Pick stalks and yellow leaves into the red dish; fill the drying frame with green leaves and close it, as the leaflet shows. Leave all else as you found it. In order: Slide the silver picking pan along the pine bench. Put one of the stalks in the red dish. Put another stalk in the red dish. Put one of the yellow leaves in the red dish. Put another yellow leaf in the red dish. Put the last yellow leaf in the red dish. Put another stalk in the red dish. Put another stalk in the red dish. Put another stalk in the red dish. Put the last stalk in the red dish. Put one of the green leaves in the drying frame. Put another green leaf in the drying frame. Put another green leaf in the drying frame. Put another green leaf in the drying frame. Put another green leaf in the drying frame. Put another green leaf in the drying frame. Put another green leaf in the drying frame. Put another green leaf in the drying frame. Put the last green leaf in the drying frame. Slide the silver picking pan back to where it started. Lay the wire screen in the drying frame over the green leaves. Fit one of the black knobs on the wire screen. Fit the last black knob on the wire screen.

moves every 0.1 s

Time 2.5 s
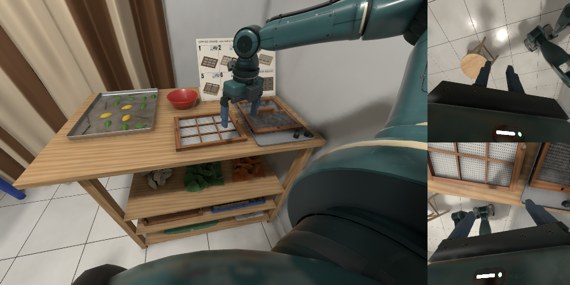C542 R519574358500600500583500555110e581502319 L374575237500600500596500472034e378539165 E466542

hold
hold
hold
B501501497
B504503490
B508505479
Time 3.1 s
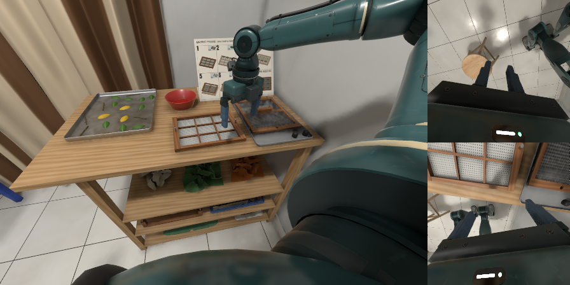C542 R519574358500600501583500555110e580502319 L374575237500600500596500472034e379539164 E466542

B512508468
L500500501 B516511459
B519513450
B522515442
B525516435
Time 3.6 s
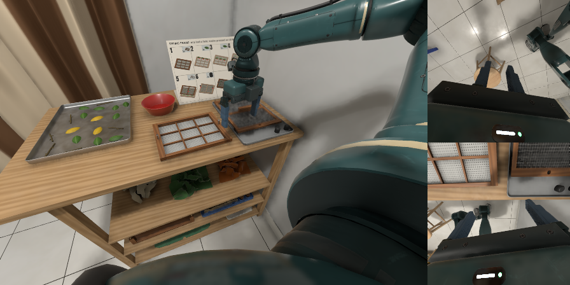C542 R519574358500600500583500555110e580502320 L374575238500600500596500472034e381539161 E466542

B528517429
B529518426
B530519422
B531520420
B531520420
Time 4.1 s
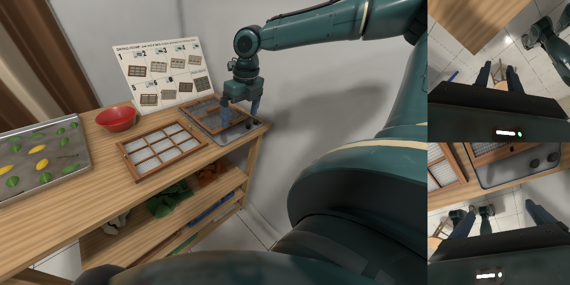C542 R519574358500600500583500555110e580502320 L374575238500600500596500472034e382539161 E466542

B531519421
B530518424
B528517428
B525516434
B522515441
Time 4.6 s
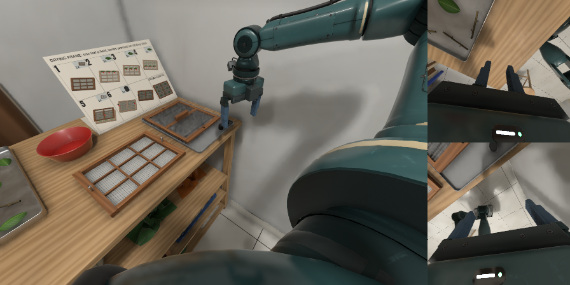C542 R519574358500600500583500555110e581502319 L374575237500600500596500472034e378539165 E466542

B520513448
B516511457
B512509467
B509506476
B505503487
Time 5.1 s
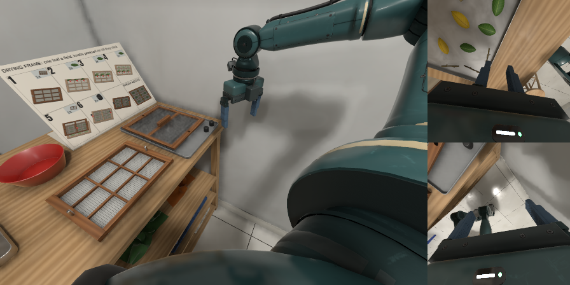C542 R519574358500600500583500555110e581502319 L374575237500600500596500472034e379539164 E466542

hold
hold
hold
hold
E501500
E514500
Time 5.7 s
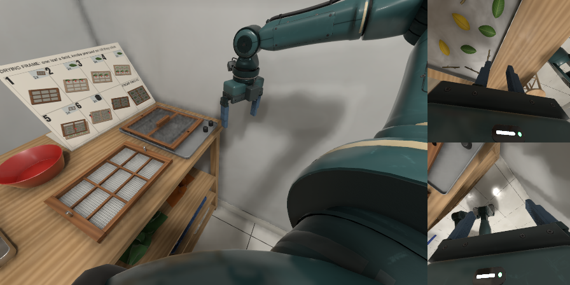C542 R519574358500600500583500555110e581502319 L374575238500600500596500472034e378539165 E466542

E540501
E573503
E605504
E630505
E644505
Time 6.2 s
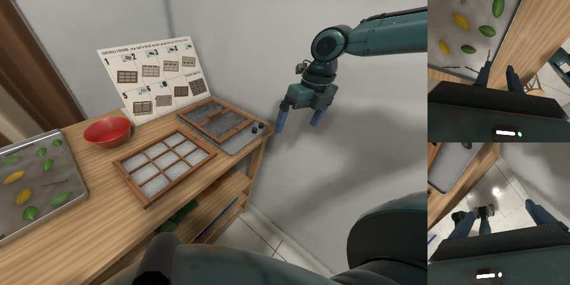C543 R568574340500600500598500519110e610502280 L388574285500600500578500437034e363539216 E489542

E646505
E635505
E611504
E579503
hold
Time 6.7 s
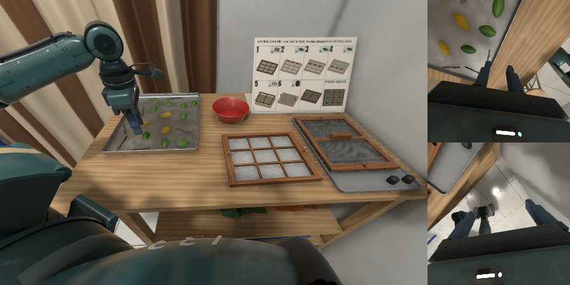C545 R623573271500600500588500453110e618501198 L449574342500600500521500402034e387538304 E528544

hold
hold
hold
hold
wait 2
L515500501500502500492
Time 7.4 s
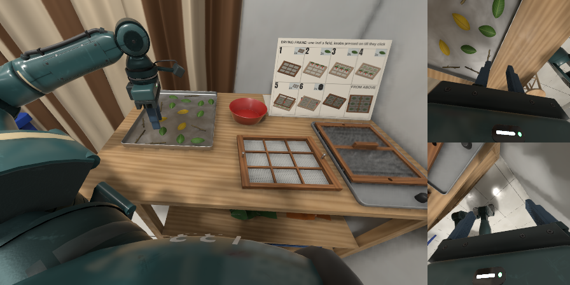C545 R626573263500600500585500447110e616501190 L456574345500600500514500401034e392538311 E532544

L531500501500504500500
L544503502500506500500
L548508502500509500500
L545520502500510500500
L538531502500509500500
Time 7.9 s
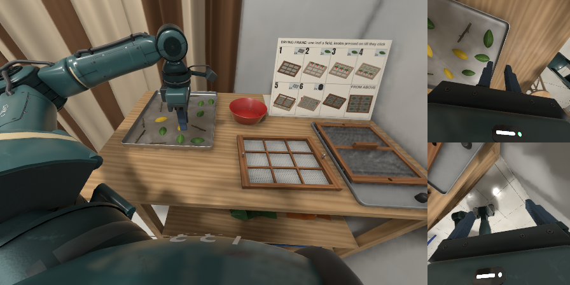C545 R626573263501600500585500447110e616501190 L476576346500600500503500400026e408540326 E532544

L523534501500506499500
L510530500500504499500
L502518500
hold
L500501500
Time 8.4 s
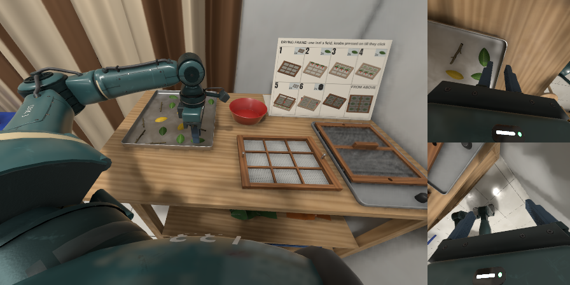C545 R626573263500600500585500447110e616501190 L485590346500600500495500400026e412544328 E532544

hold
L500502500
L502509500
L503518500
L502520500e500502500
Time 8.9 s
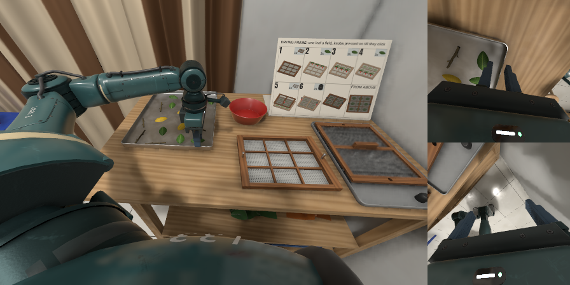C545 R626573263500600500585500447110e616501190 L486595346500600500495500400026e412545329 E532544

L500517500
L500511500
L500508500
L500504500
hold
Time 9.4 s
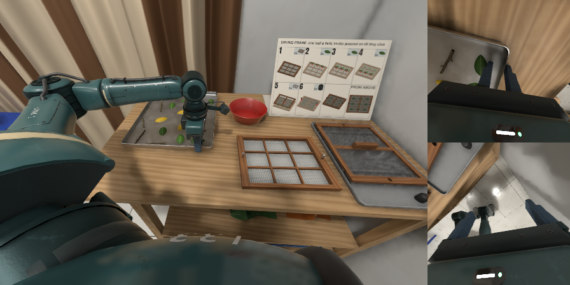C545 R626573263500600500585500447110e616501190 L486600346500600500495500400026e412546328 E532544

hold
L500500500500500500474
hold
hold
hold
hold
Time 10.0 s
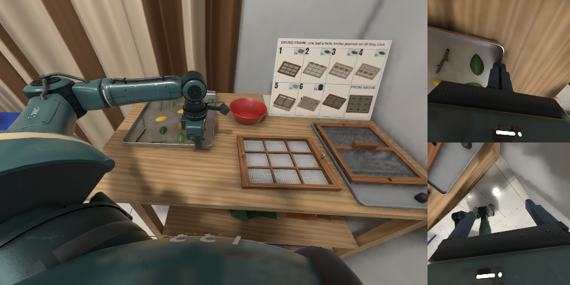C545 R626573263500600500585500447110e616501190 L486600346500600500495500400003e412546328 E532544

hold
hold
hold
L499500491
L498500482
L498500477
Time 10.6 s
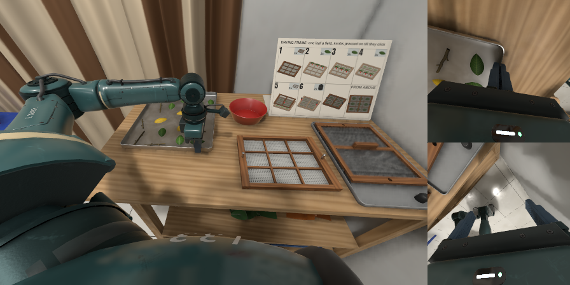C545 R626573263500600500585500447110e616501190 L485600341500600500494501400002e411546328 E532544

L498500477
L498500478
L498500478
L499499480
L499499481
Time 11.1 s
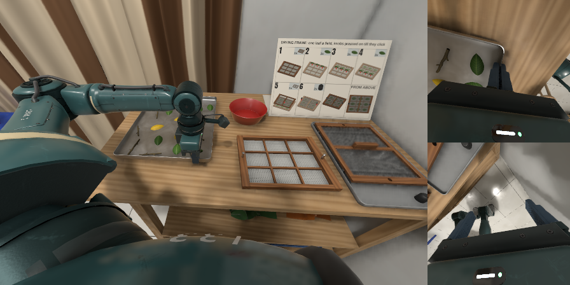C545 R626573263500600500585500447110e616501190 L484600330500600501494501400002e409546326 E532544

L498499483
L498499483
L499499484
L499499486
L499499487
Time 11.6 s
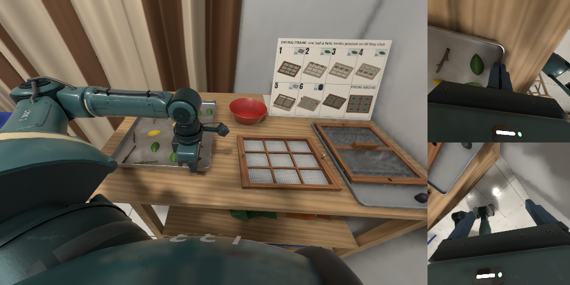C545 R626573263500600500585500447110e616501190 L484600322500600500494500400002e408546326 E532544

L499499488
L499500488
L499500490
L499499491
L499499492499500501519
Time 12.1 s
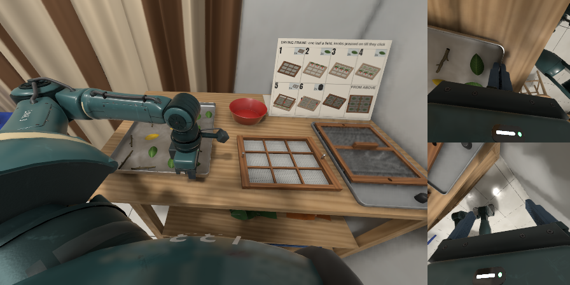C545 R626573263500600500585500447110e616501190 L483600316500600500494500400004e408546326 E532544

L500499495
L500500499500500500500
hold
L500500500
hold
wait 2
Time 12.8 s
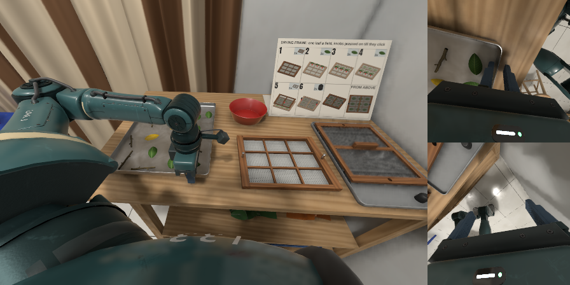C545 R626573263500600500585500447110e616501190 L483600316500600500494500400021e408547326 E532544

L500489500500501500500
L500477503500503500500
L499473516500508500500
L499476530500515500512
L498484540500520500500
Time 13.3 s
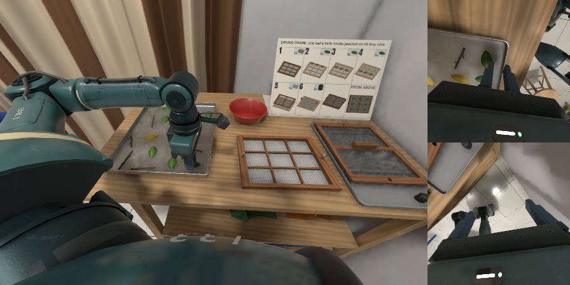C545 R626573263500600500585500447110e616501190 L483590322500600500482500402024e408543326 E532544

L498494544500522500500
L497501545500521500500e501497501
L498505542500519500500
L499510531501514500500
L499515519501508500500
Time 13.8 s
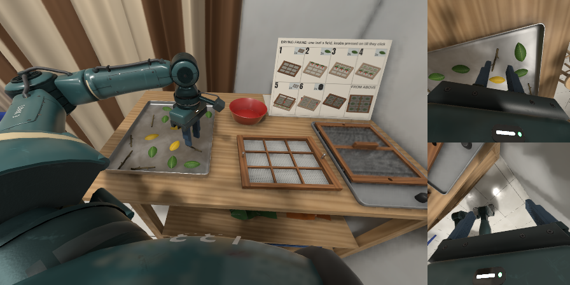C545 R626573263500600500585500447110e616501190 L482590344500600500449499414033e409543326 E532544

L499511509
L500504502500501500500
L500501500
hold
L500502500500500500488
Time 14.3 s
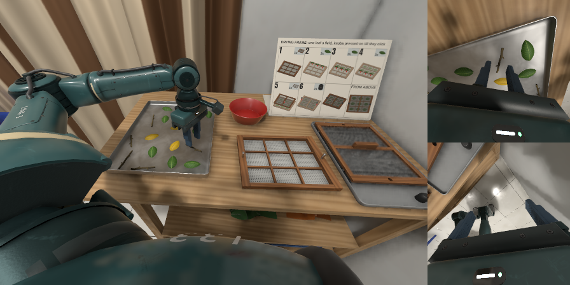C545 R626573263500600500585500447110e616501190 L481593346500600500446500416033e409544327 E532544

L500511499
L499519498
L499518498
L500511499
L500507500
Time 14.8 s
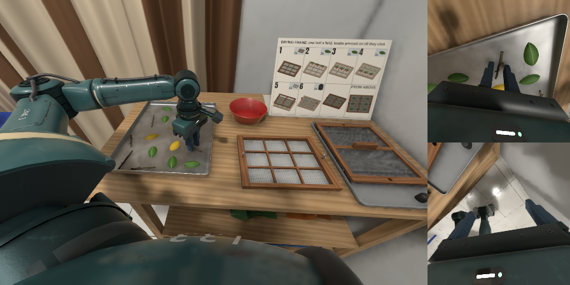C545 R626573263500600500585500447110e616501190 L481600345500600500446499416021e409545326 E532544

L500507500
hold
hold
L500503500500499500500
hold
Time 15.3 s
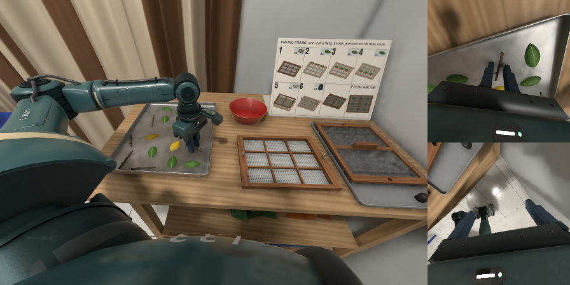C545 R626573263500600500585500447110e616501190 L481601346500600500447500415021e408546326 E532544

hold
L500501500
L500500500499500500479
hold
L500500500500500500500
hold
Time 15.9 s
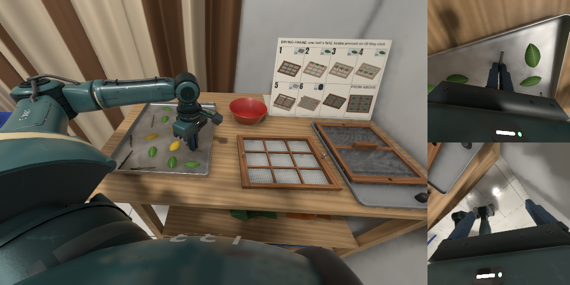C545 R626573263500600500585500447110e616501190 L481601345500600500447500415005e408546326 E532544

hold
hold
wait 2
L501486501
L504472503
L514467512
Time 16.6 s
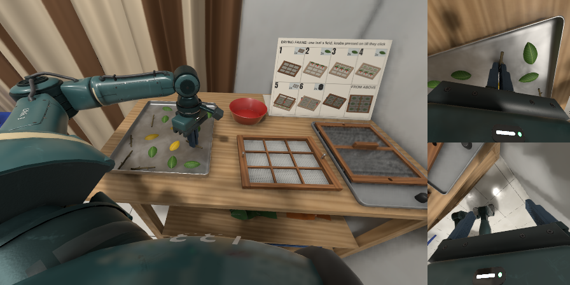C545 R626573263500600500585500447110e616501190 L482595346500600500447500415004e409545327 E532544

L526470522
L535482529e539494521
L539493533501500500500
L541499535
L542500535
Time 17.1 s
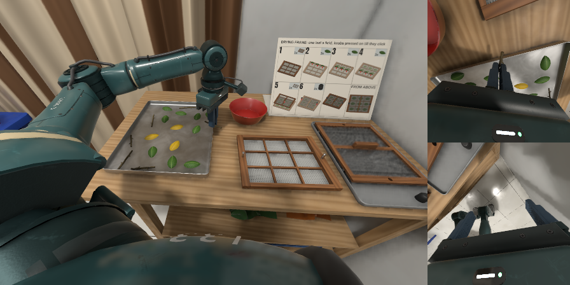C545 R626573263501600500585500447110e616501190 L498586359500600499447499415004e430542336 E532544

L542501535502500499500
L542501535
L541501536
L540503535e556493499
L536514531502500499500
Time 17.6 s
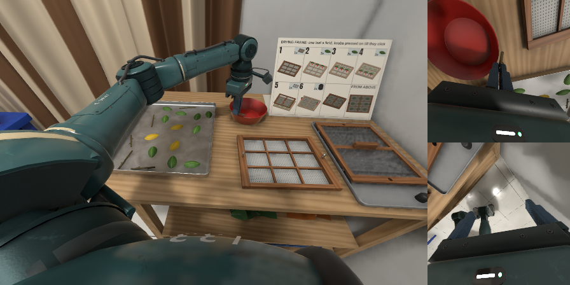C545 R626573263501600500585500447110e616501190 L522587379500600499447500415004e459541339 E532544

L531525527
L518532517502500500500
L508530508502500500516
L501519503
hold
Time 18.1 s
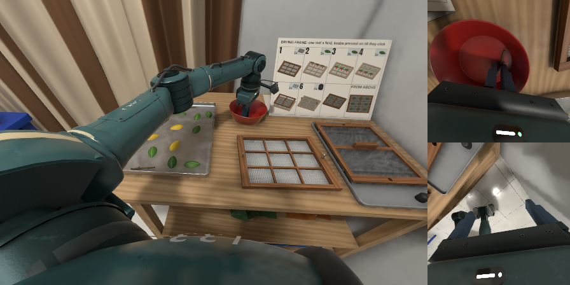C545 R626573263501600500585500447110e616501190 L531600387501600501447501415010e474545336 E532544

L500501501
hold
hold
hold
L499486500
L495472501500498500500
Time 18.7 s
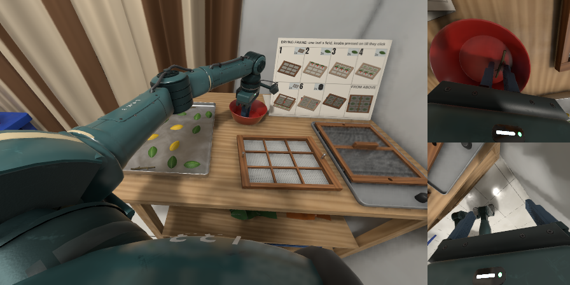C545 R626573263500600500585500447110e616501190 L531598387501600502447502415020e474545336 E532544

L481469507500494500500
L465476512499491500513
L454486516499488500500e465492507
L450495517499487500500
L449500518499486500500
